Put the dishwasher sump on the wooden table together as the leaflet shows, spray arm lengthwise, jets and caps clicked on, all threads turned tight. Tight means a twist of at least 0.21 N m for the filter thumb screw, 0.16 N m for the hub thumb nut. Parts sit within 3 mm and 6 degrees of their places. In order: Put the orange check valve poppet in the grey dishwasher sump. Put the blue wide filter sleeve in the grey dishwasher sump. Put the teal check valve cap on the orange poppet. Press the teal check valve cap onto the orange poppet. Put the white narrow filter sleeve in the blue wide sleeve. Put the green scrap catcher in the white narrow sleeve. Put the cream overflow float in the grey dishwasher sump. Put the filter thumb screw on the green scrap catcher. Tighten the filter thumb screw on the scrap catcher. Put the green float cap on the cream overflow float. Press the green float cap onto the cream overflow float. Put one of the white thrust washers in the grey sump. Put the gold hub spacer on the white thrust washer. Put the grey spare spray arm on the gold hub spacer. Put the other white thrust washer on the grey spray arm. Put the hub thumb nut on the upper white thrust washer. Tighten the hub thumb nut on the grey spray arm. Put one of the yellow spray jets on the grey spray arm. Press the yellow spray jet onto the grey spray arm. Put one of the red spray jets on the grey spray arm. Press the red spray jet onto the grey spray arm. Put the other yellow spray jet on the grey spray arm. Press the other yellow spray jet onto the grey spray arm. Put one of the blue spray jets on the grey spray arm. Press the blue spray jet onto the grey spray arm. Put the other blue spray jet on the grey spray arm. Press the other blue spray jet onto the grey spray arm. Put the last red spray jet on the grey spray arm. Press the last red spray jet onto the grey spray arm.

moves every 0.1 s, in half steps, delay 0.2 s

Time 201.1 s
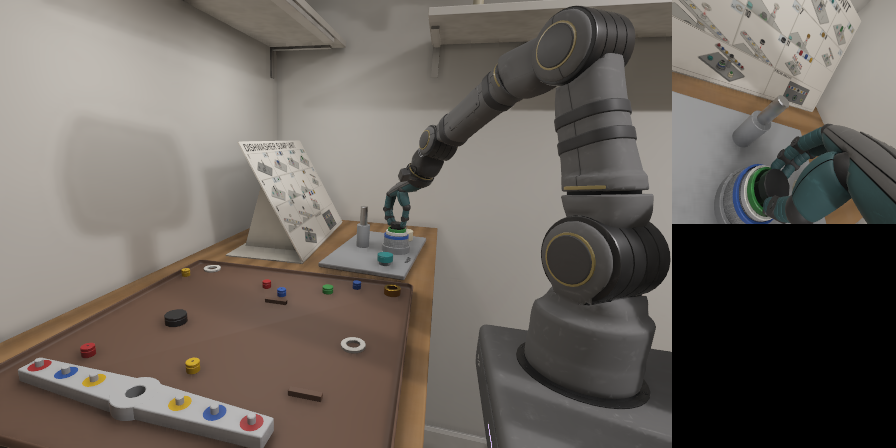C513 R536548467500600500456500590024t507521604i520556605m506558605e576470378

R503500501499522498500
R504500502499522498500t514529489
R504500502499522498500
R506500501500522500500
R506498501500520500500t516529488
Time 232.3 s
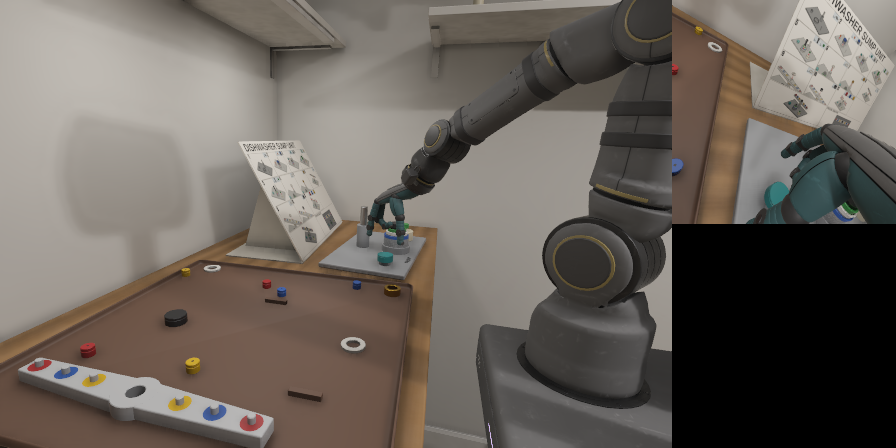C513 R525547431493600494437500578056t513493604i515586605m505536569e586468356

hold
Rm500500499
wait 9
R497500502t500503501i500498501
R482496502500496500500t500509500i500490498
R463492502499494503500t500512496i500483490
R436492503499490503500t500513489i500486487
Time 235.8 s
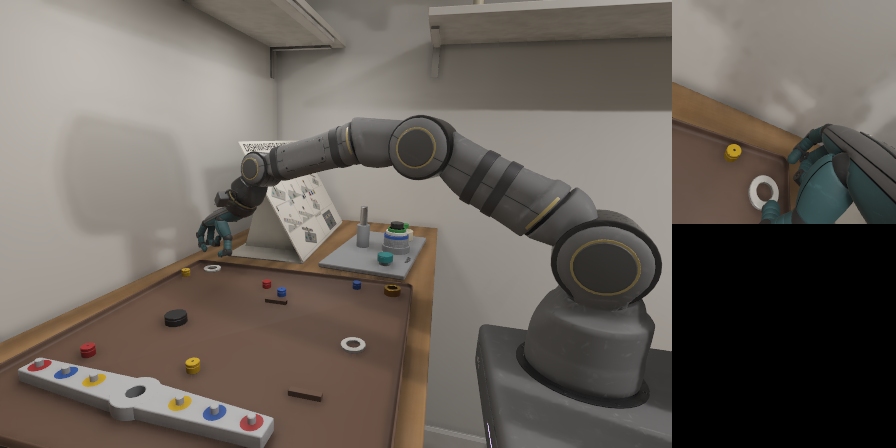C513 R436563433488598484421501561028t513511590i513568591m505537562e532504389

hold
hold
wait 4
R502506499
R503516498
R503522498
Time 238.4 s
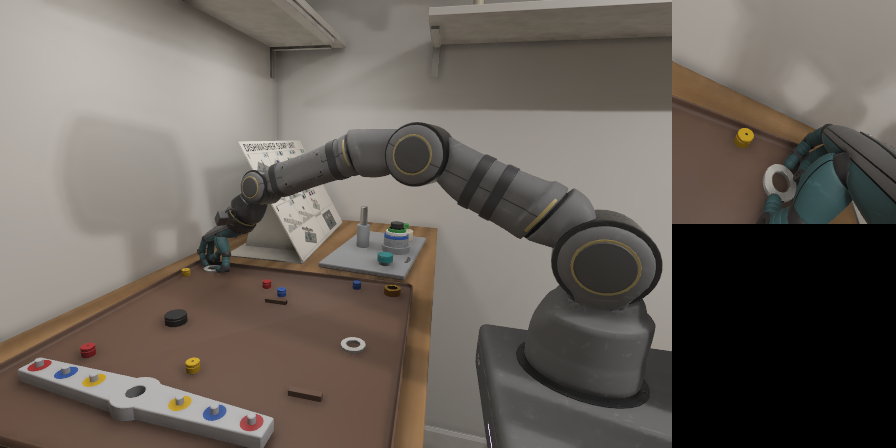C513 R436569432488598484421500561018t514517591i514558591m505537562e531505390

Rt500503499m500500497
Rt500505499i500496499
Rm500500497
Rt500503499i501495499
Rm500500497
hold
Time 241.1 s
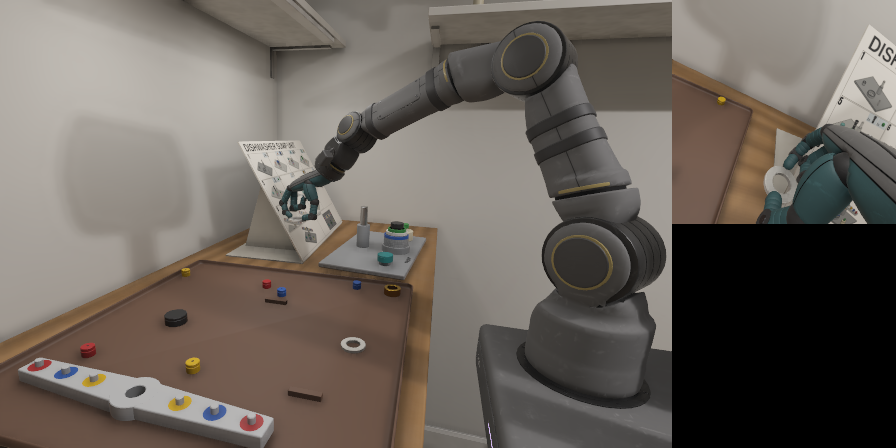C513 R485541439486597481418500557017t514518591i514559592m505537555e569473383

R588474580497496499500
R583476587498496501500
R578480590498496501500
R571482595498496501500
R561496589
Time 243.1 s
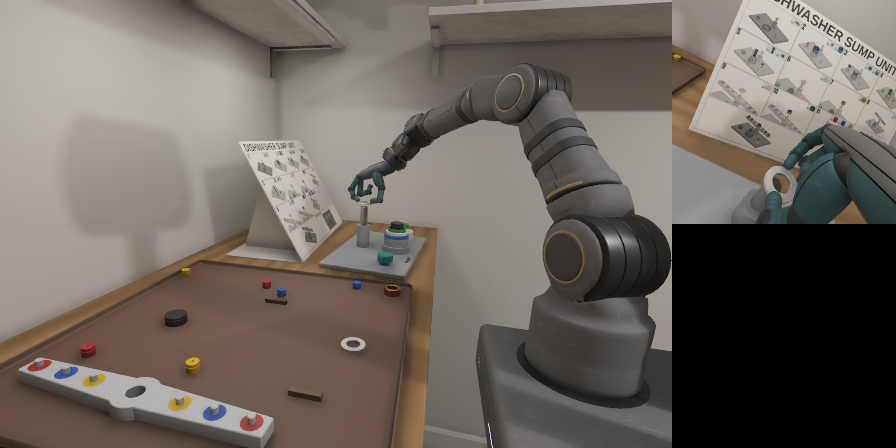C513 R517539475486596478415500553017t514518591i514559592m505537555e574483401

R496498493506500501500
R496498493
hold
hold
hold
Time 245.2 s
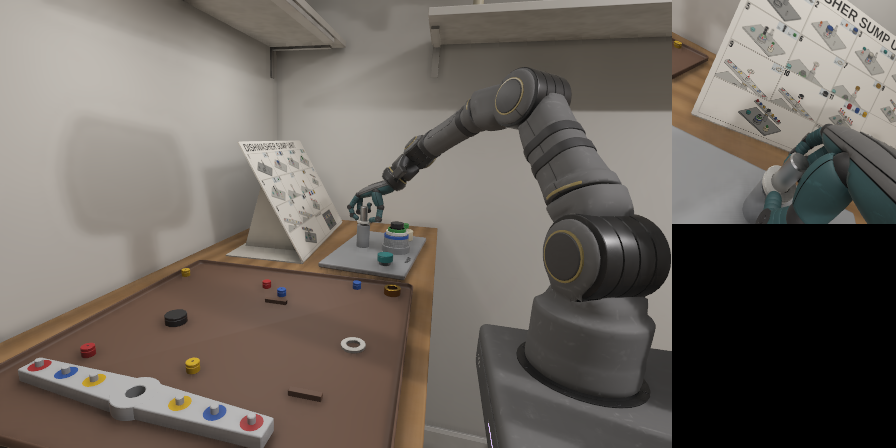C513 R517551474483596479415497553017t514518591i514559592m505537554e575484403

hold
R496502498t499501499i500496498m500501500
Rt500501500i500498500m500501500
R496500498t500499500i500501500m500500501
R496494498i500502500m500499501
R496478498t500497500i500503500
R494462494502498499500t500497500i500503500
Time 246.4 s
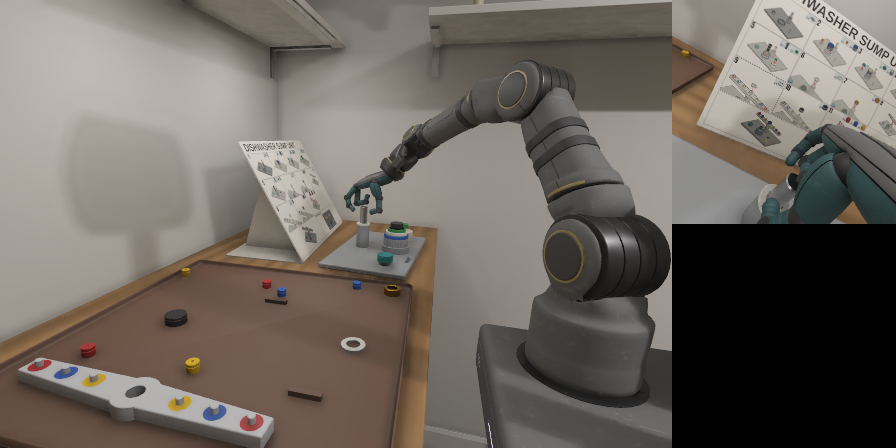C513 R514542469487597481412498547028t513511591i513566592m505537556e574479397

R507496418518462491500m500500503
R528506421519462493500
R544514430517466494500
R545520444514472496500
R538522462510480496500
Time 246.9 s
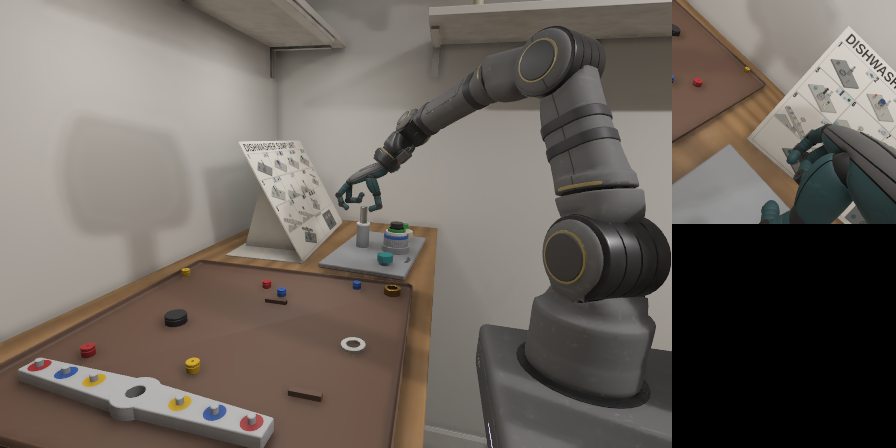C513 R515541451498600494402499519028t513511591i513567592m505537562e577472383

R523516481
hold
hold
hold
hold
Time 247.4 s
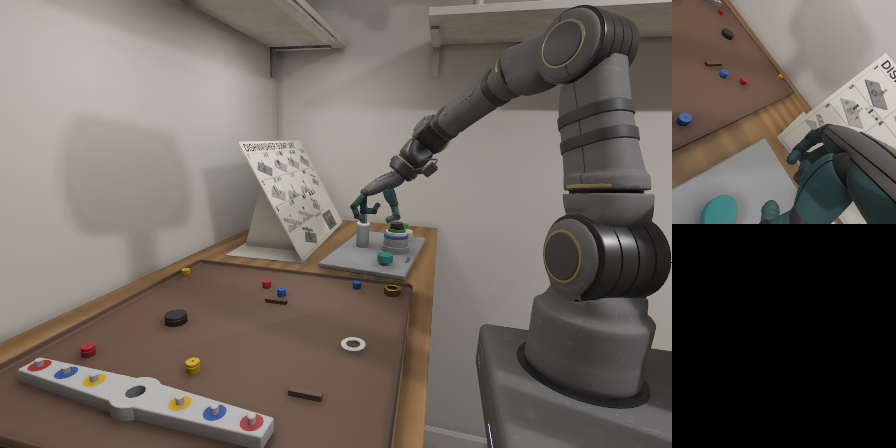C513 R521544444500600500400500508028t513511591i513567592m505537562e578470379

hold
Ri500501501m500500501
Rt501497506i500506507m500501510
Rt502489512i502514512m499511529
Rt500483512i504518510m499537540
Rt499484506i506513504m501548530
Rt499489501i505505501m501536513
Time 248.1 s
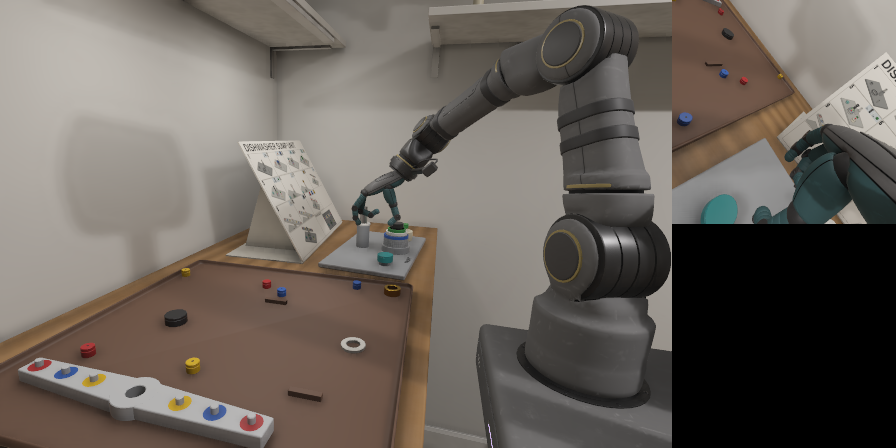C513 R521544444500600500400500508053t514501603i515583604m504548593e578470379

Rt499495499i503501500m501521501
Rm501510499
hold
Rt500499500m500502500
R505496492500496500500t500509501i500495501m500493500
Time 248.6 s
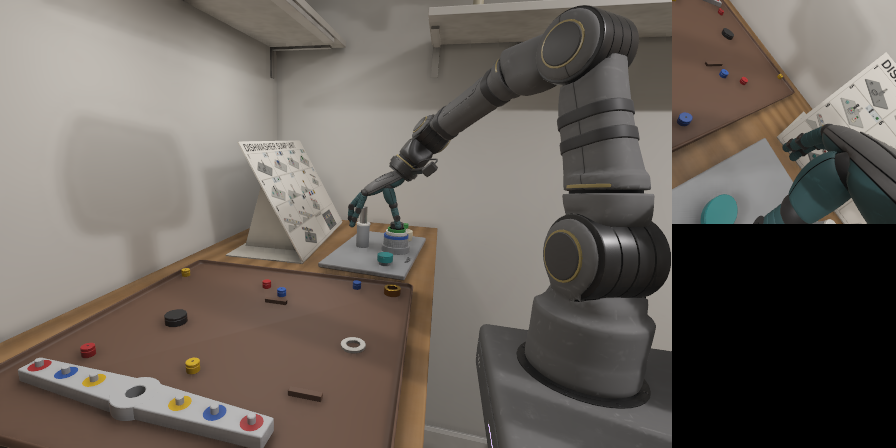C513 R521544444500600500400500508081t512490603i520589604m506589605e578470379

R514492482500492500500t500515501i500489501m500488500
R526490462500486500500t500512501i500487501m500488500
R538494443500478500500t501508500i500489500m500488500
R540502428500470500500t501504499i500497500m500495500
R533510420500462500500t500503498i500497499m500495500
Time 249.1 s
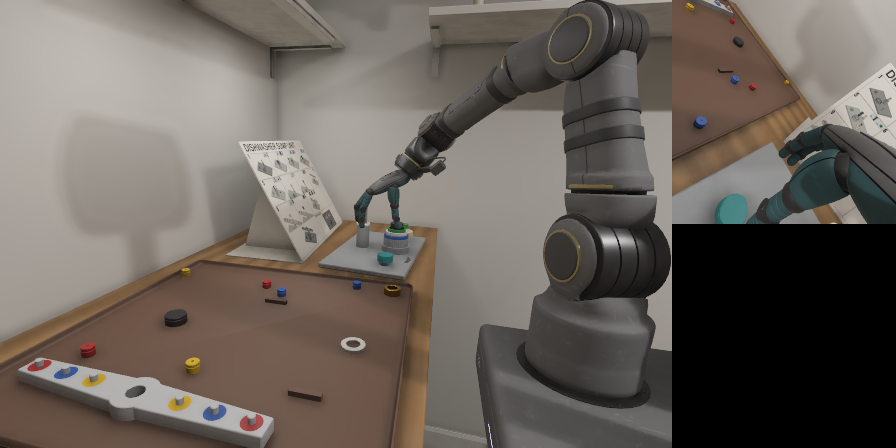C513 R526543438500600500400500500059t513504606i520575606m505576605e579469373

R521518421499460498500t500501499i500497499
R509522424499458498500t500499500i500501500m500499500
R499526430499458498500t500507500i500497501m500496500
R492528434499458498500t500502500i501498500m500499500
R485532439499458498500t500505500i500496500m500498500
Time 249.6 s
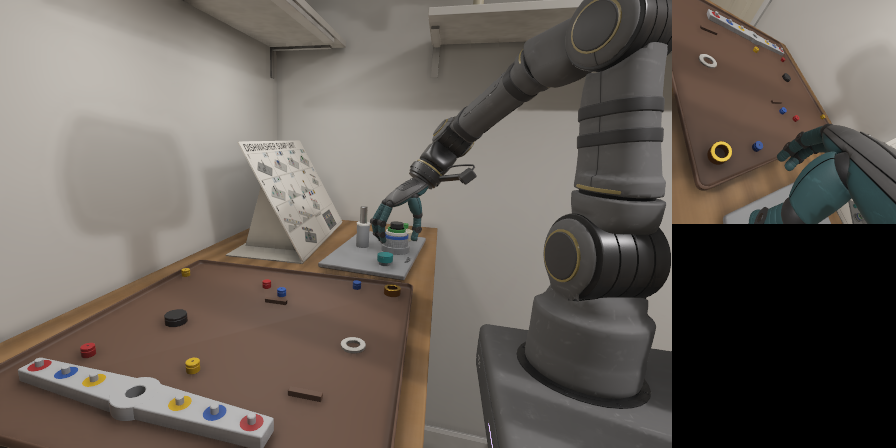C513 R530547421500600501405500469052t513507605i520572606m505571605e580468365

R481536443498460501500t500499500i500500499m500501500
R481540455498466501500i500501500
R486544471500478500500
R490534485500488500500
R497520495
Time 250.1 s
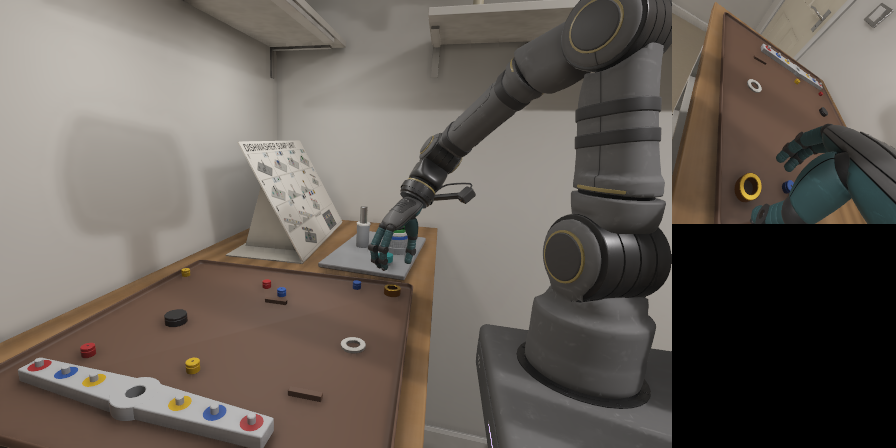C513 R527555409500600500418500443049t513509605i520571605m505570605e579468367

R499506498
hold
hold
R498512501t500503500i500497500m500497500
R498524504t500505500i500495500m500495500
R499532503i500495500m500495500
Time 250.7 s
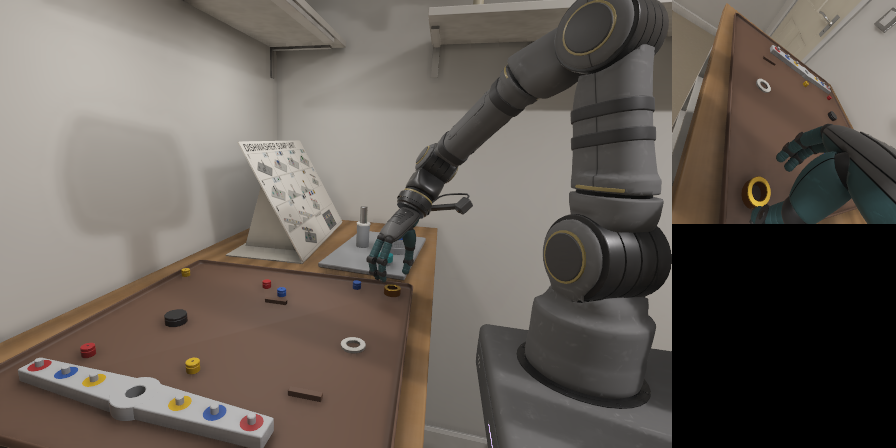C513 R527558408500600500419500442049t513509605i520571605m505570605e578468369

R498532501t500504500i500495500m500495500
R500524500t500504500i500495500m500495500
R498516501t500504500i500495500m500495500
R498508501t500504500i500495500m500495500
Rt499504500i500495500m500495500
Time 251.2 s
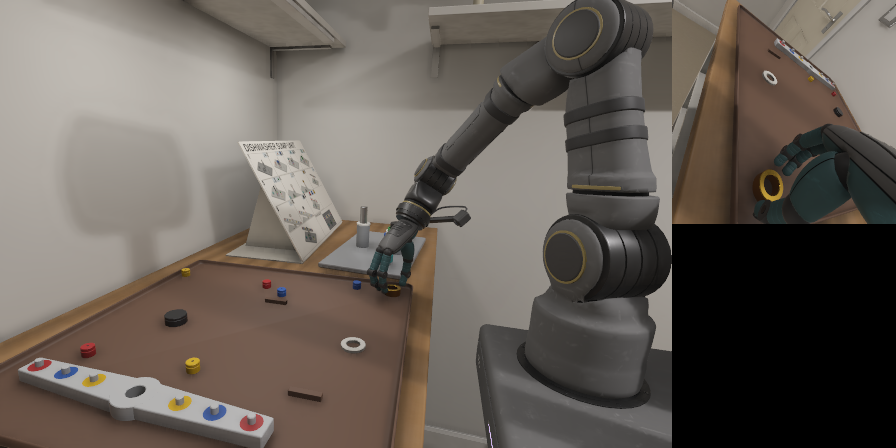C513 R527564408500600500419500442035t513515605i520563605m505562605e578469374

Rt499504500i500495500m500495500
R500500500t500505500i500495500m500495500
Rt500501500i500499500m500499500
Rt501507498i500498499m500498498
Rt501512497i499496499m500496498
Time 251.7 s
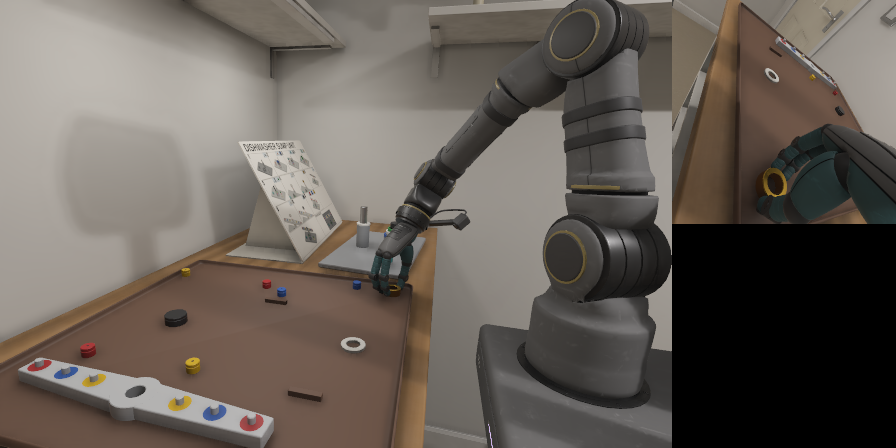C513 R527565408500600500419500442025t513518605i520557606m505556606e577469374

Rt501515496i499494498m500494497
Rt501513497i499493498m500493498
R498498501t501513497i499492498
R498492501
R498484501
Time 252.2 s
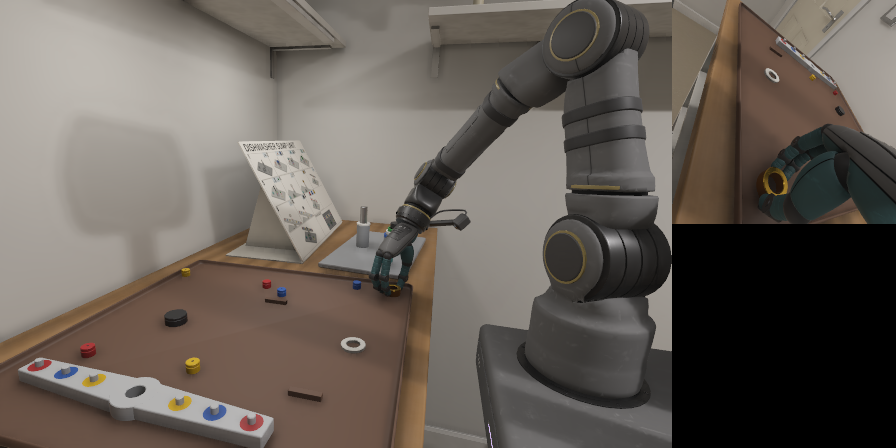C513 R527565408500600500419500442023t513520604i520556605m506556605e577469374

R500474500
R502466503499502498500
R510454520499506498500
R517446542500514500500
R526440568500524500500
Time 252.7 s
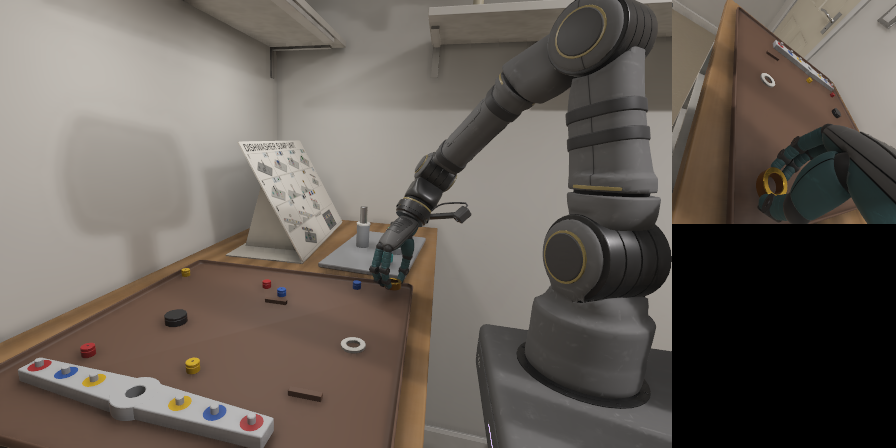C513 R527560408500600500418500442023t513520604i520556605m506556605e578468370

R531438591498532501500
R532440607498538501500
R525444614498542501500
R512446617499544498500e509510549
R499450619499544498500
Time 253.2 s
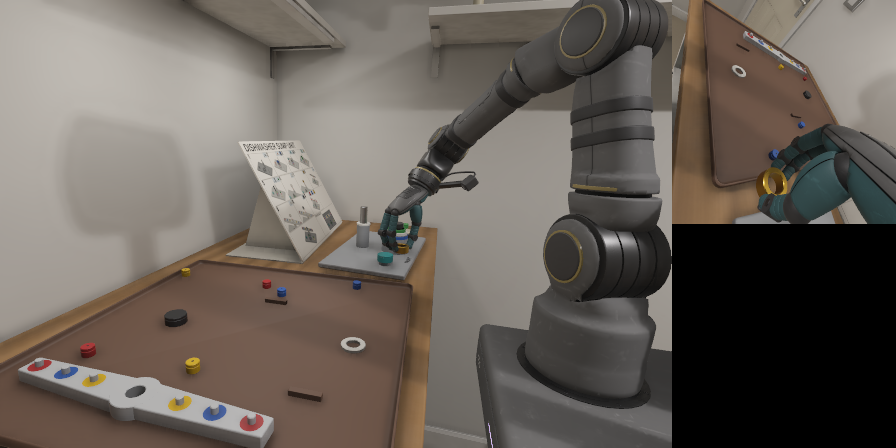C513 R533546427500600499408499462023t513520604i520556605m506556605e580469373

R486452617500544500500
R472456614501544502500
R457460612501544502500
R446466609501544502500
R436480601501542502500
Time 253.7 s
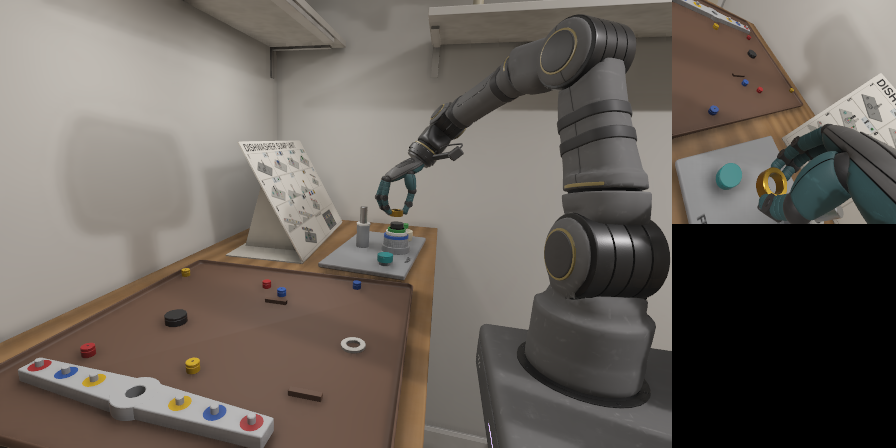C513 R530534456499600498400499500023t513520604i520556605m506556605e580473387

R435494588501538502500
R447514562501526502500
R464526537501516502500
R482524516
hold
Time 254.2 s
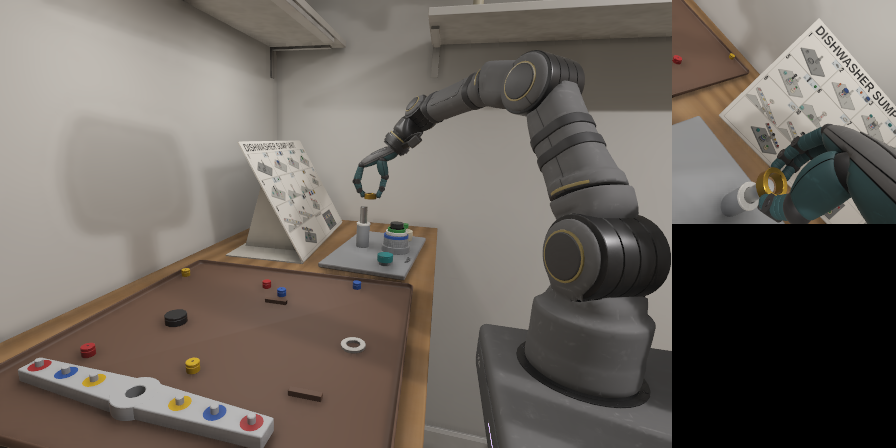C513 R518533473498600498403499524023t513520604i520556605m506556605e574481399

hold
hold
hold
R496502498502500496500
R496504498504500495500
R496506498
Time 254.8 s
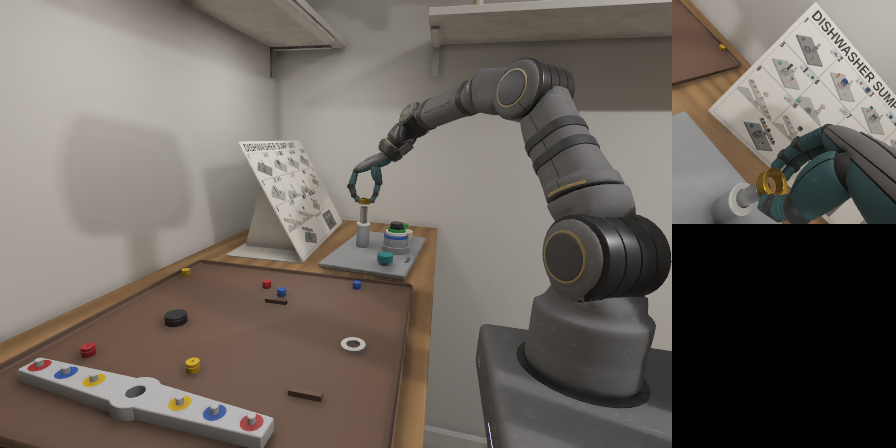C513 R517536475498600498403498526023t513520604i520556605m506556605e574481399

R499508498501500497500
R499510498
R500512500
R500520500
R500530500
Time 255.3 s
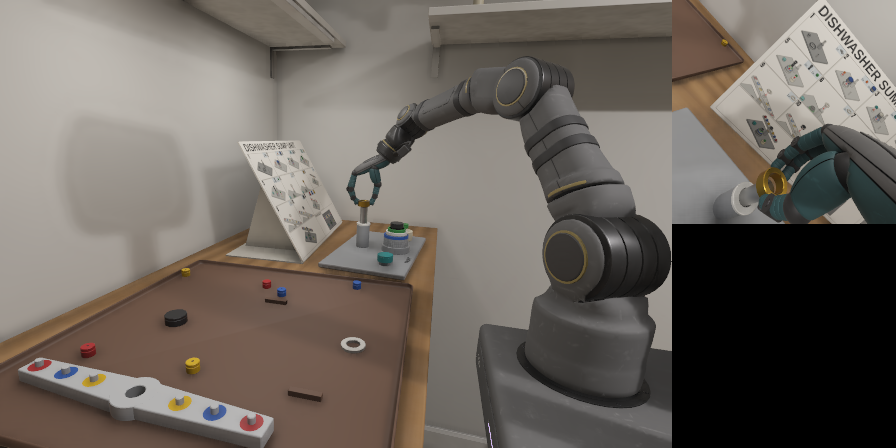C513 R517538474500600500403500526023t513520604i520556605m506556605e573481399

R497536499
R497536499
R499530498
R499522498
R499514498
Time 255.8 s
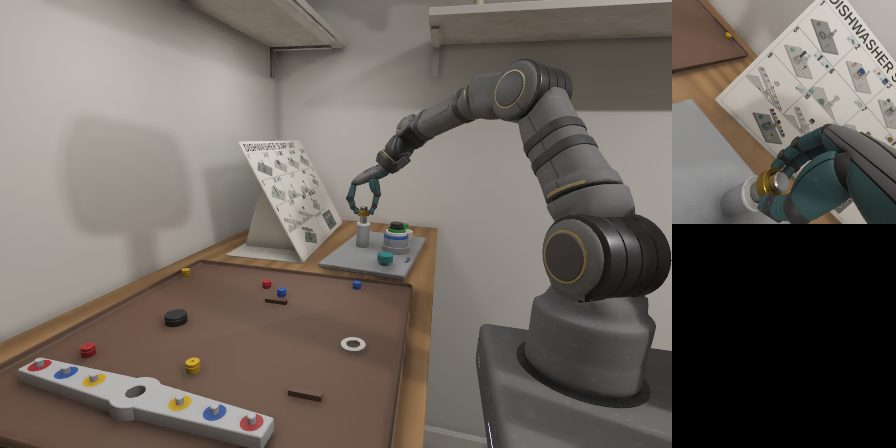C513 R517545474500600500403500526023t512520604i520556605m506556605e573482400

R499508498
hold
Rt503514497
R498500501
hold
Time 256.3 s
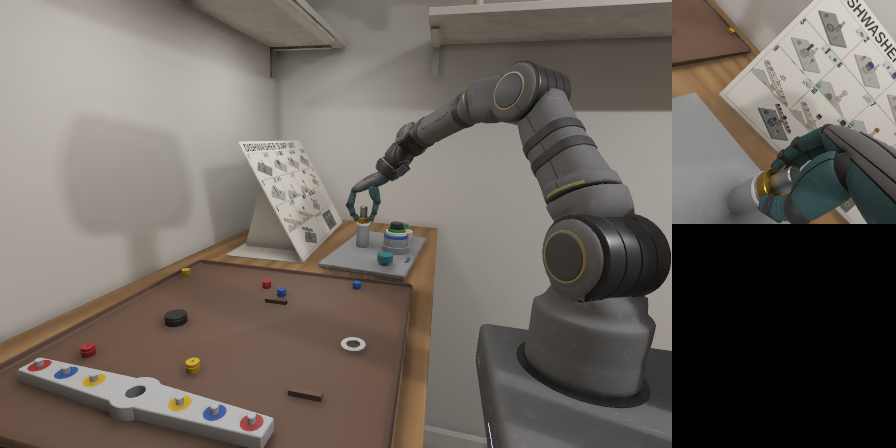C513 R517547474500600500403500526023t512520604i520556605m506556605e573482401

hold
R499500498t501511498i499495499m500495499
R499502498t500504500i500498500m500498500
R499500498t500499500i500501500m500501500
R499494498t500499500i500501500
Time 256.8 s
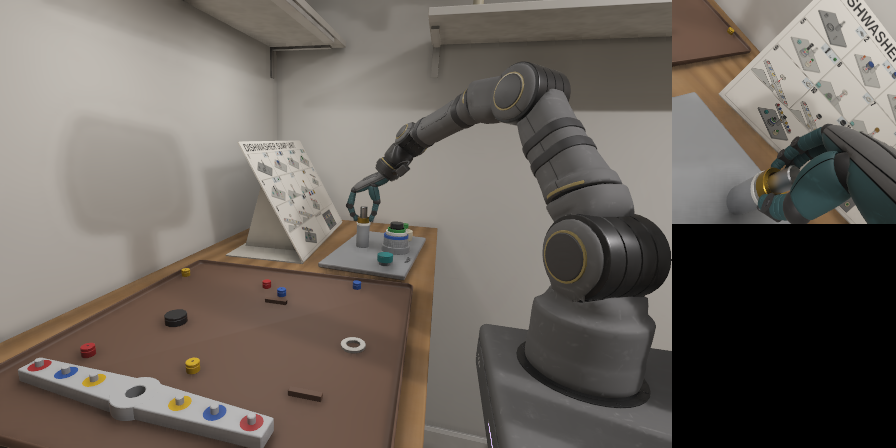C513 R517547474500600500403500526024t513520605i520556605m506556605e573482401

R498478497t500499500i500502500m500502500
R493464488500498500500t501498500i500503500m500503500
R479464459500490500500t500495500i500506500m500506500
R464472428500480500500t500490500i500511500m500511500
R450484401500470500500t500486500i500515500m500515500
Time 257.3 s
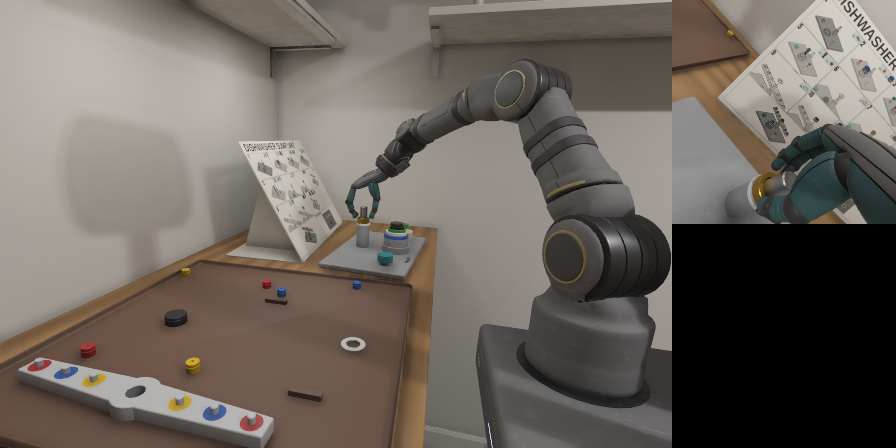C513 R516543473500600500403500525030t513517605i520559605m506559606e573480398

R444494389500466500500t500486500i500516500m500516500
R443500382500464500500
R442502381500464500500t500495499
R442502381500462500500
R443504382499460498500
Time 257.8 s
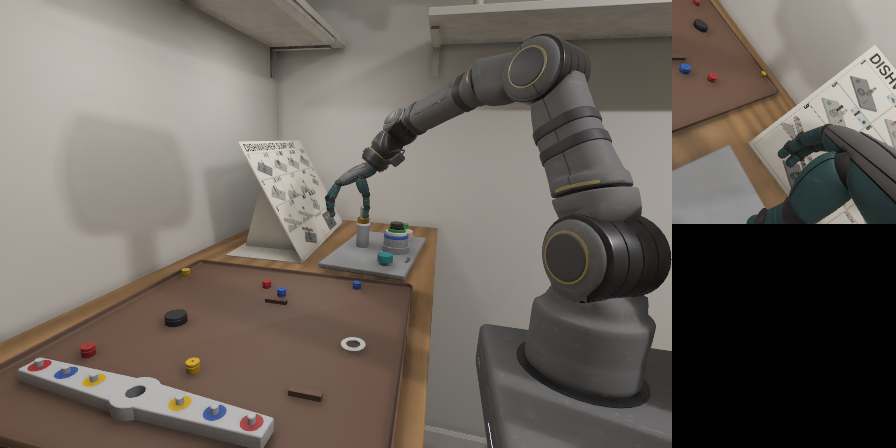C513 R505541449500600500400500502066t513500605i520579606m506579606e573474388

R441506383499458498500
R441508383498458501500
R443508382498460501500
R443508382498460501500
R443508382500458500500
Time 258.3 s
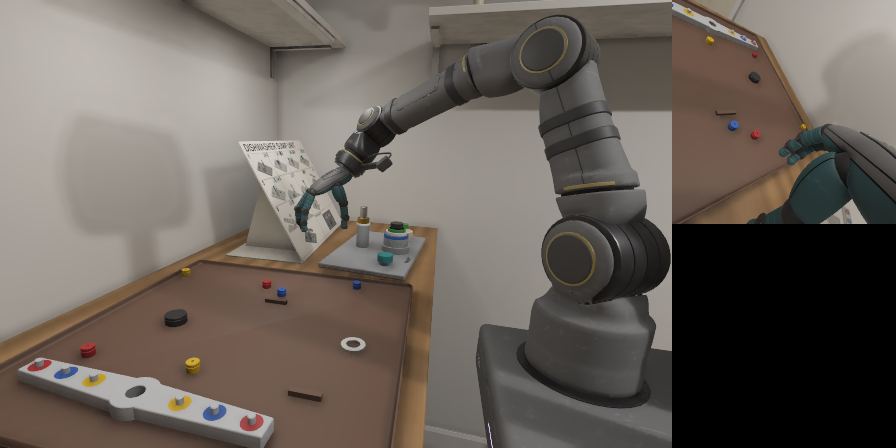C513 R492542422500600501405500470068t512499604i520579606m506580606e570472382

R441510383500456500500
R441510383500458500500
R442512385498458501500
R443512382497460499500
R443512382498460501500
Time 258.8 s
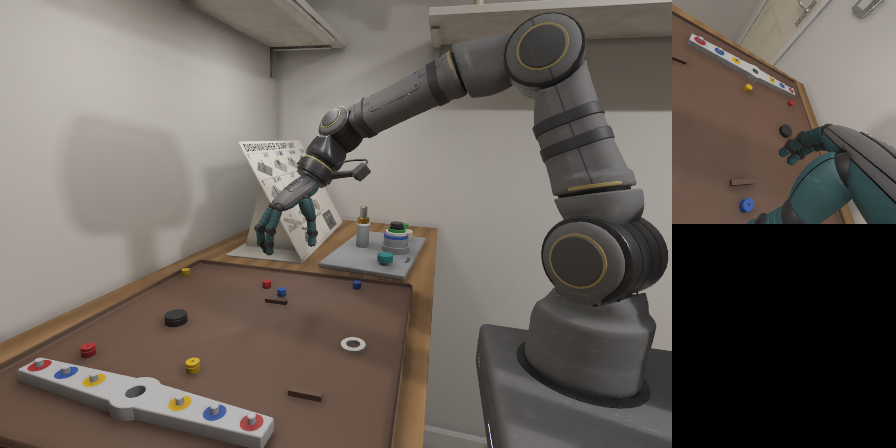C513 R479544394500600501420501440068t512499604i520579606m506580606e564474381

R443514382500460500500
R444514384500460500500
R444516384500462500500
R442516385498464501500
R444518384498466501500
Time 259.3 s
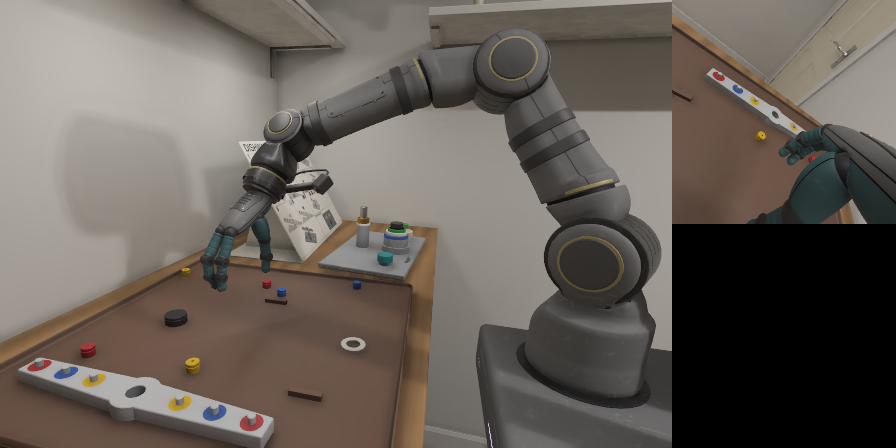C513 R466548367501600501444501417068t512499604i520579606m506580606e551480382

R445520386498468501500
R448522391501470502500
R453526402501474502500
R465532430500482500500
R479534459498490501500
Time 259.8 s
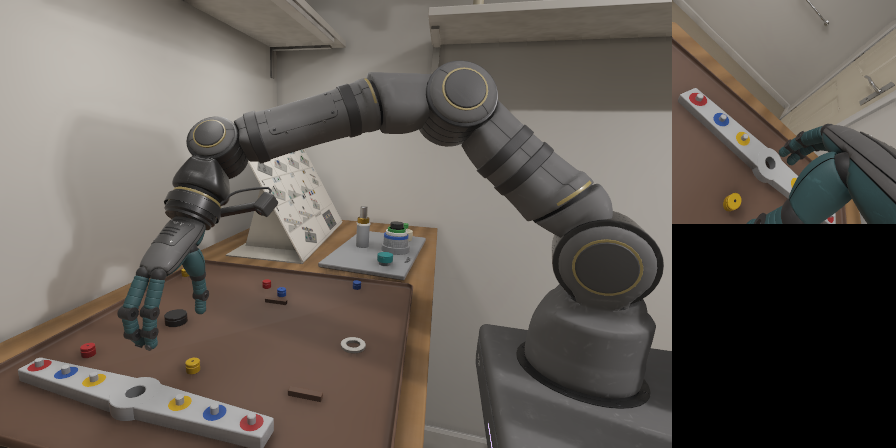C513 R453552340501600501467501406068t512499604i520579606m506580606e533492376

R489524483
R497510495
hold
hold
hold
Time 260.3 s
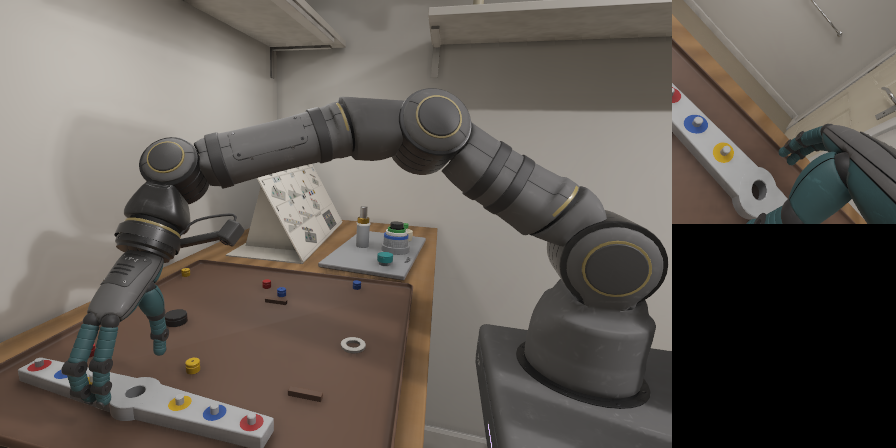C513 R449558332500600500473500404068t513499604i520579606m506580606e529497373

R501500502500498500500
R501502502t500504501i500498500m500498500
R501512502t500507501i500496500m500496500
R501522502t500506500m500496500
R499530503t500503500i500496500m500495500
R499528503t500503500i500496500m500495500
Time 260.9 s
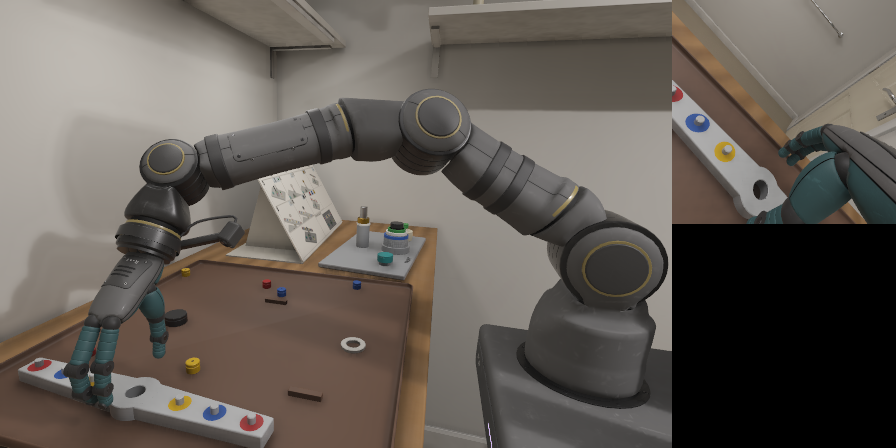C513 R450559333500600500474500403061t513503605i520577606m506577606e529498373

R501522502t500503500i500496500m500495500
R501514502i500496500m500495500
R501508502t500503500i500496500m500495500
Rt500503500i500496500m500495500
Rt500503500i500495500m500494500
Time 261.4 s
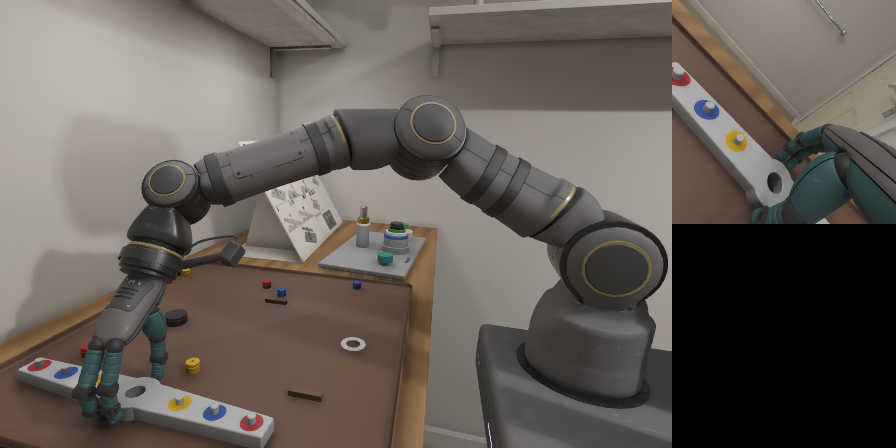C513 R449565333500600500474500403050t513508605i520571606m506570606e528500374

Rt500504500i500495500m500494500
Ri500495500m500499500
Rt500499500i500494500
Rt500506499i499497499m500495498
Rt501515498i499494499m500491498
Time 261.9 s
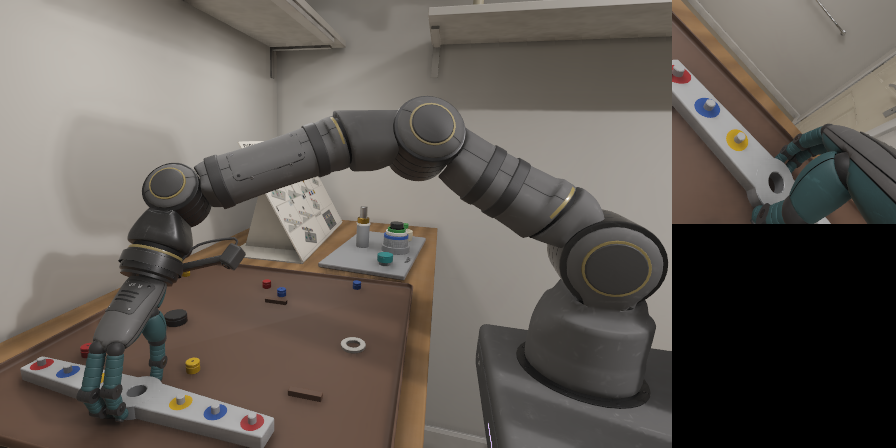C513 R449565333500600500474500403043t513509605i520564606m506565606e528500374

Rt502523496i499492498m499489497
R500498500i499491498
Rt501522496i499489498m500488497
R500494500
R501488502m500489497
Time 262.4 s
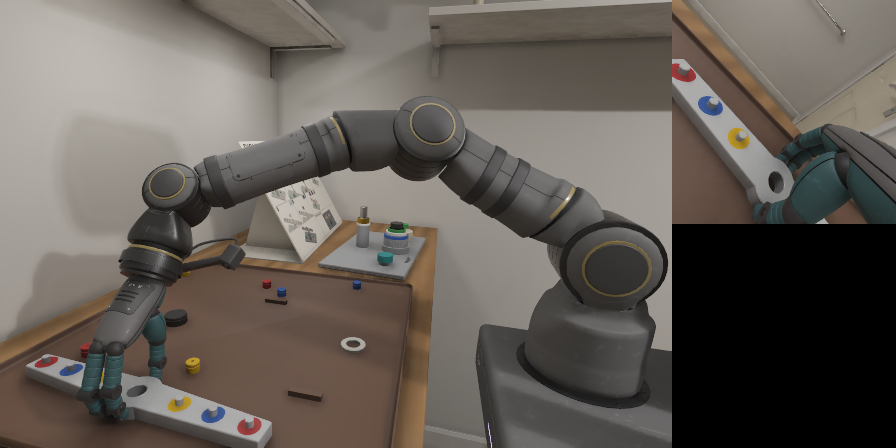C513 R449565333500600500474500403039t513512604i520564605m505563605e528500374

R501476502
R503462505
R510448520500508500500
R525438548500518500500
R538436575500530500500
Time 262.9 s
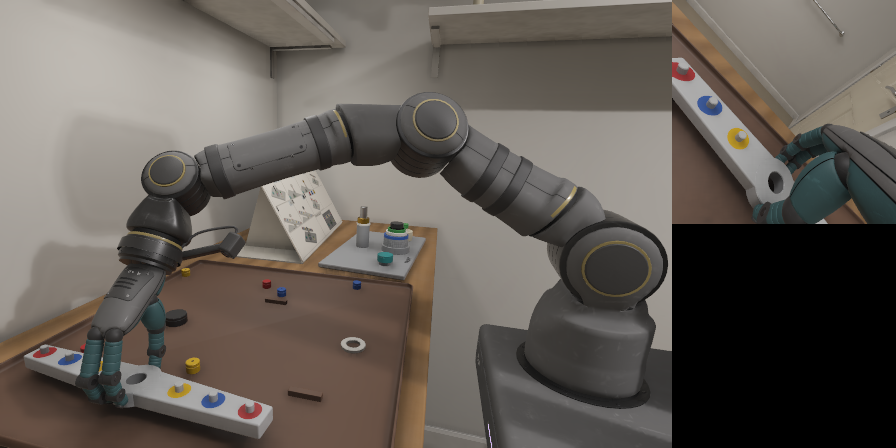C513 R450559334500600500473500404039t513511605i520563605m505562605e530497374

R549438594500536500500
R554444605500540500500
R556448609500542500500
R557450610499542498500
R557452610501542497500
